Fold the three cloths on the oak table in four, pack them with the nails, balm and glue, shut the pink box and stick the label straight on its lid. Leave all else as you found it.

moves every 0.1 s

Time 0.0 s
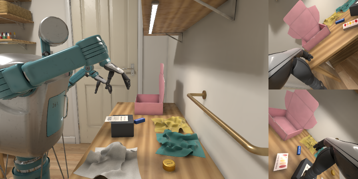C511 R476541468500600500600500505096t515488623i521606624m504606625e463496394 L436569565500600500400500494096t515512623i521394624m504394625e353561563

hold
R500497500 L500497500
R499490500e496489499 L499491500e502495500
R498482500500500499500e491478499 L499483500500500499500e502488500
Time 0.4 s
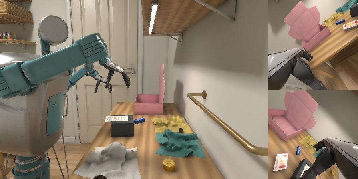C511 R476538468500600500600500505096t515488623i521606624m504606625e462494394 L436566565500600500400500494096t515512623i521394624m504394625e354560563

R498475500e489473498 L498476500e502482502
R499473500e490474498 L499473500e504480505
R501476500e491476499 L501476500e503480504
R500477500e491476499 L501477500e502479503
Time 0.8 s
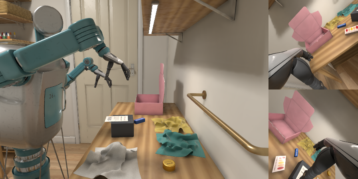C511 R475528468501600500600499505096t515488623i521606624m504606625e458483394 L436556565501600500400501494096t515512623i521394624m504394625e355552565

R500478500e491476499 L500477500e501478503
R500480500e492478499 L500479500e501479502
R501481500e493479499 L500480500e501481501
R501481500e493479499 L501481500e501481501
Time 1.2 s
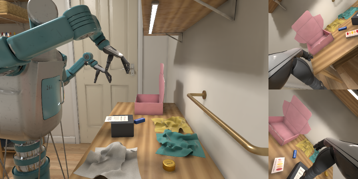C511 R475519468501600500600499505096t515488623i521606624m504606625e454473394 L436547565501600500400501494096t515512623i521394624m504394625e356543565

R501486500500500501500e494482499 L501486500e500483499
R502495500e497490499 L501494500500500501500e501492498
hold
hold
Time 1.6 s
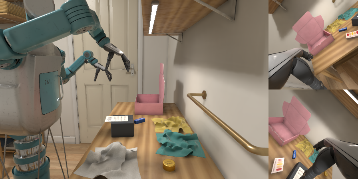C511 R476516468500600500600500505096t515488623i521606624m504606625e453469393 L436544565500600500400500494096t515512623i521394624m504394625e356539565

hold
hold
hold
hold
R498501501501501501500
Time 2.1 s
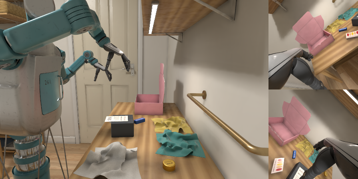C511 R476516468500600500600500505096t515488623i521606624m504606625e453469393 L436544565500600500400500494096t515512623i521394624m504394625e356539565

R495503503504501504500
R491507506506502508500e501502497
R488509508509504511500e501502497
R484510510512506514500e502504496
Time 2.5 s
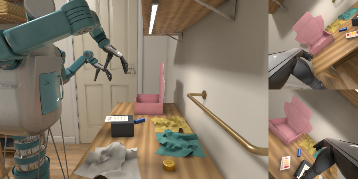C511 R472519471490599509599510502096t515488623i521606624m504606625e453470393 L436544565500600500400500494096t515512623i521394624m504394625e356539565

R479510512514507518500e504509495
R475509514516509522500e504509493
R472507517518512526500e504510492
R469503519519516530500e504509491
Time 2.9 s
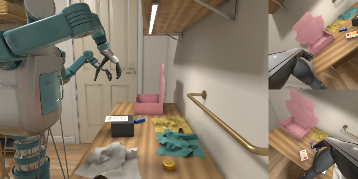C511 R463522477467590529593535496096t515488623i521606624m504606625e455473390 L436543565500600500400500494096t515512623i521394624m504394625e356539565

R467498520519518535500e504511490
R468491522520521539500e505515490
R471482523520525544500e505517488
R475474523519527549500e505519488
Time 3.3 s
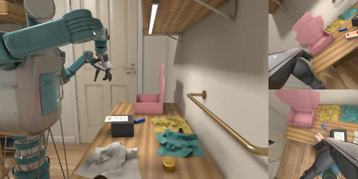C511 R447517488442545568553584490096t515488623i521606624m504606625e457479386 L436544565500600499400500494096t515512623i521394624m504394625e356539565

R482464522518529554500e504520486
R492459520518531559500e504523486
R505455517518531561500e503524484
R516456512518529560500e502526484
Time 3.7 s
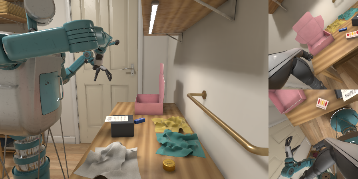C511 R444498498469482593471595509096t515488623i521606624m504606625e458487380 L436544565500600500400500494096t515512623i521394624m504394625e356539565

R526459505517527557500e501529486
R533466498517526554500
R538473491518525551500
R542481485518524548500
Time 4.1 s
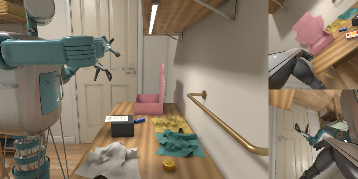C511 R457483499524459588426551543096t515488623i521606624m504606625e458499374 L436544565500600500400500494096t515512623i521394624m504394625e356539565

R543490478517523546500
R544500472516523544500
R543510467516524543500
R540519463515523542500e492530489
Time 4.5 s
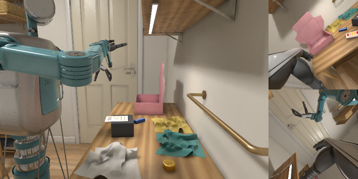C511 R479482486578479558438480576096t515488623i521606624m504606625e456512369 L436544565500600500400500494096t515512623i521394624m504394625e356539565

R535528460514523541500e491527488
R529535457512523540500
R523542456511523539500
R516546456510523537500
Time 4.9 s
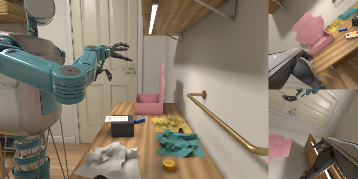C511 R493498467592524530489442581096t515488623i521606624m504606625e452522364 L436543565500600500400500494096t515512623i521394624m504394625e356539565

R510548456508522536500
R504548456507522535500
R498548457506521534500
R494547460505520533500
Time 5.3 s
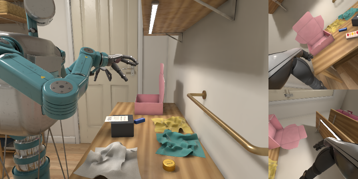C511 R494521448574566508544442569096t515488623i521606624m504606625e446532360 L436544565500600500400500494096t515512623i521394624m504394625e356539565

R490544463504519533500
R487539468503518532500
R485533473503515530500
R485526479503511527500
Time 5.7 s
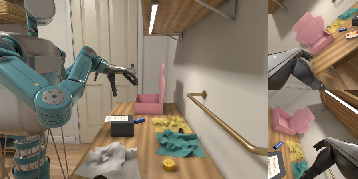C511 R488539433537593498580469550096t515488623i521606624m504606625e442537358 L436544565500600500400500494096t515512623i521394624m504394625e356539565

R486519484502508523500e496507503
R488514488501506519500e498507504
R489510492501505515500
R491507494501503512500
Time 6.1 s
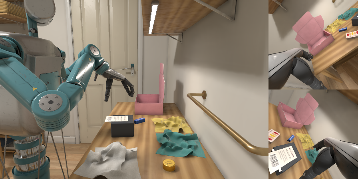C511 R481546428509600499591492541096t515488623i521606624m504606625e441540359 L436544565500600500400500494096t515512623i521394624m504394625e356539565

R494504496501502509500
R496502497501502505500
hold
R499500500500500501500
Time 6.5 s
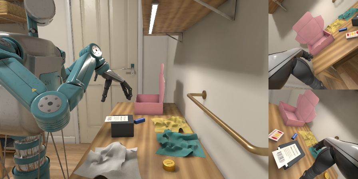C511 R479547427500600500592500539096t515488623i521606624m504606625e441540359 L436544565500600500400500494096t515512623i521394624m504394625e356539565

hold
hold
hold
B504498498
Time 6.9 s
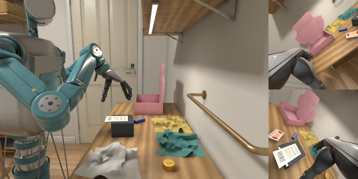C511 R479547427500600500592500539096t515488623i521606624m504606625e441540359 L436544565500600500400500494096t515512623i521394624m504394625e356539565

B515492492
B529484484
B540478477
B546475474
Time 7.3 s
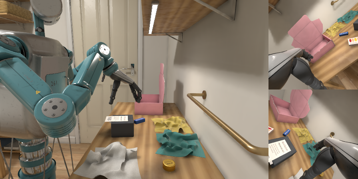C511 R492547413500600500594500534096t515488623i521606624m504606625e448540350 L457544554500600500400500500096t515512623i521394624m504394625e373539560

B546475474
R500500500 B541478477
B531483483
B517490490
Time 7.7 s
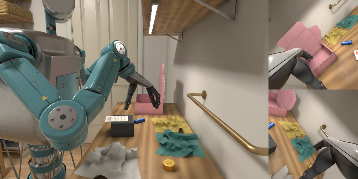C511 R507547397499600500596501528096t515488623i521606624m504606625e460540335 L481544539499600500400499506096t515512623i521394624m504394625e399539550

hold
hold
hold
hold
